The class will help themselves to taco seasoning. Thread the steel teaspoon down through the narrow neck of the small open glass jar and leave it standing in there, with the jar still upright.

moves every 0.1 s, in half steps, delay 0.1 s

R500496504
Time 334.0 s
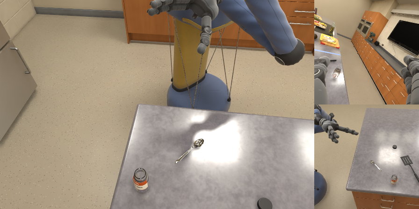C549 R517592402441507420426457551152t500408677i515590678m485590678e644661465

R500496504
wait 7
R501498503499500497500t500501500i500499500m500499500
R503502499496500486500t500509500i500491500m500491500
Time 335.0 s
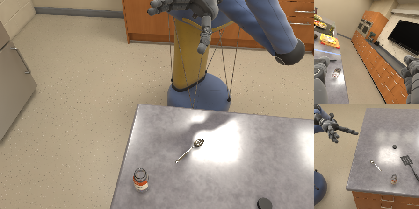C549 R517592402441508420425458551152t500409677i515590678m485590678e645661464

R505506496493500476500t500512500i500488500m500488500
R506508494493502467500t500511499i500489499m500489499
R507512492493504462500t500508499i500490499m500490499
R508512490492504461500t500506500i500489500m500489500e535426510
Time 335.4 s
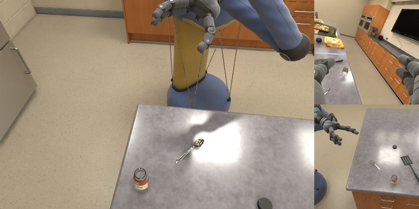C549 R518595400442517420419478554129t500423677i515575678m485575678e648652463

R508514490492504461500t500506500i500488500m500488500e541420516
R509514491492506461500t500506500i500488500m500488500e524438506
R508516490493506462500t500507500i500488500m500488500
R507518488493508462500t500508500i500488500m500488500
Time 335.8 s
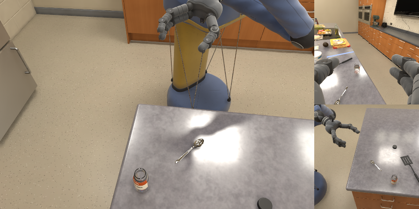C549 R519599397445528421419505558107t500431677i515560678m485560678e654637465

R506516489493508462500t500509500i500488500m500488500e515448501
R508518490492510461500t500509500i500488496m500488496e524430515
R508516490492510461500t500509500i500488491m500488491e516436509
R508518489493510462500t500510500i500487484m500487484
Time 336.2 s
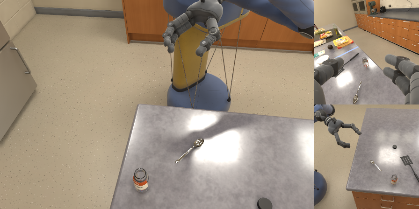C549 R521604394450538423428531562079t500442677i515543674m485543674e657624466

R507522488495512463500t500510500i500495493m500495493e508454502
R507522488495514463500t500511494i500496493m500496493e514438512
R508520489492514464500t500512488i500498495m500498495e509448505
R508520490492514464500t500512484e495472493
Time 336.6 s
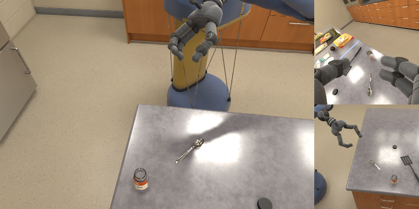C549 R523609390454548425446552566055t500457671i515535662m485535662e659612467

R507524488494514465500t500509493i500498498m500498498e491476488
R507524488495516463500t500506502i500495498m500495498e503450504
R508522489495518463500t500498502i500500501m500500501e502442505
R509522491494518465500t500499495i500502501m500502501e495464497
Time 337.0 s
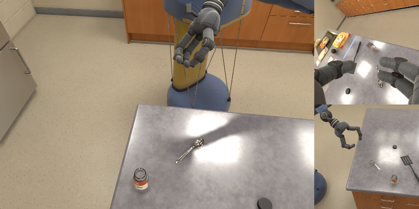C549 R524616387459557428470566569044t500465665i515532659m485532659e658602467

R507524488496518466500t500499495e491476491
R506528485496518466500t500500496i500501500m500501500e494454499
R507526488496518466500e495440504
R510524490496520466500
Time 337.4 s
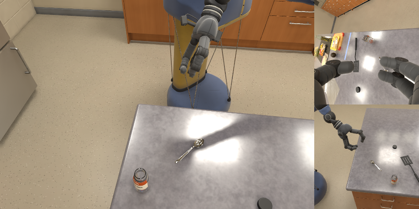C549 R526622384465564431498573569047t500464659i515534660m485534660e657592467

R508526489496522466500
R507526488498522467500e489456496
R507528488497522469500e486442501
R508524490497522469500e482466490
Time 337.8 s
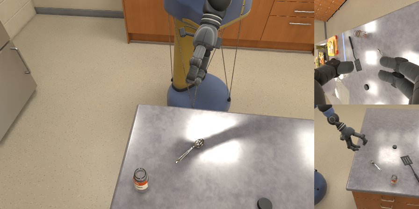C549 R528629380471570435527571565047t500464659i515534660m485534660e655583467

R506528489497522469500e481490481
R508530486498524470500
R508530486498524470500e481470489
R506528489498524470500e478448495
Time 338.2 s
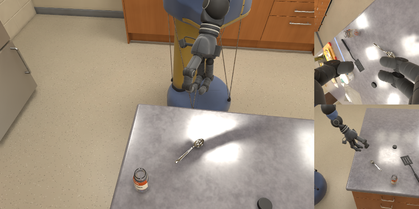C549 R529636377477575439553563557047t500464659i515534660m485534660e651579464

R507526492498526470500e476462489
R508526490498526470500e477482483
R509528487500526470500
R507530488502526471500
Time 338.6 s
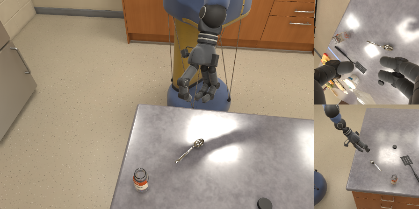C549 R531643374483580442576548544047t500464659i515534660m485534660e647572462

R506528489506526472500
R506526489508526473500e467476477
R505526491508528473500e463452484
R506526489509528475500e461456483
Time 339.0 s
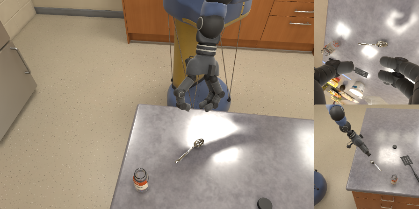C549 R532650371489586449591529528047t500464659i515534660m485534660e640566458

R506526489511530476500e462478477
R506526489512530477500
R506526489514530478500
R505526491515530481500
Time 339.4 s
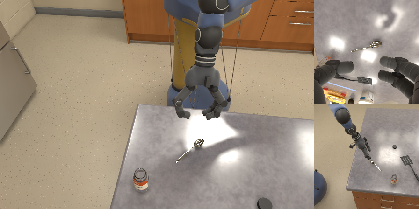C549 R534657369494591460599511508047t500464659i515534660m485534660e633562454

R505526491514530483500e457474479
R505524491514532483500e451460482
R505522491515534485500e452472479
R504526493516534488500
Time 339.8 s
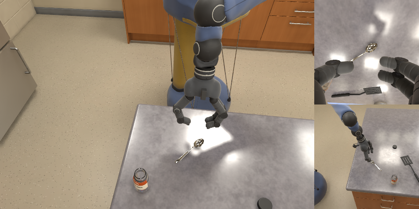C549 R535663366497596472599498485047t500464659i515534660m485534660e625555450

R507526492516534488500
R507528492515534490500
R504524493514536492500
R503524495515536493500
